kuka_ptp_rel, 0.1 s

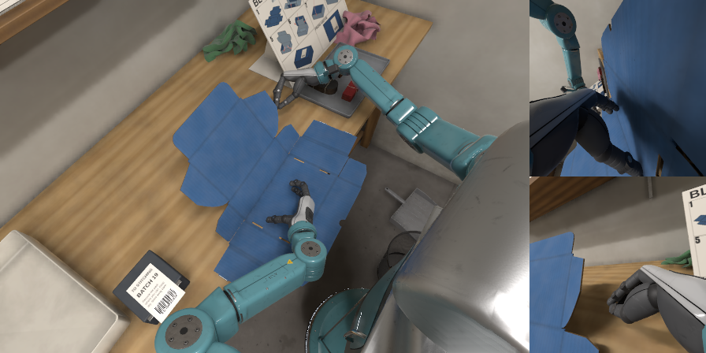R joints 43 38 -1 66 92 -69 -2, 613 -341 936, 7 83 -56, 99 0 11, 0, tips 13 43 122, 22 50 125, 4 50 125. L joints 85 9 -114 114 -7 -62 34, 444 -106 864, 83 -6 -56, 2 100 -8, 96, tips 13 11 122, 22 -100 126, 4 -106 125. Torso joints 263. Base. Camera 229 172 1628, 35 -36 -87, -81 -58 -8

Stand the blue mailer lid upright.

R: PTP_REL {A1 -2.70, A2 1.18, A3 2.37, A4 2.40, A5 1.86, A6 -0.83, A7 -3.71}
R: GRIP(0.6)
L: PTP_REL {A1 0.98, A2 0.32, A3 0.71, A4 0.14, A5 2.73, A6 1.18, A7 0.04}
L: GRIP(91.1)
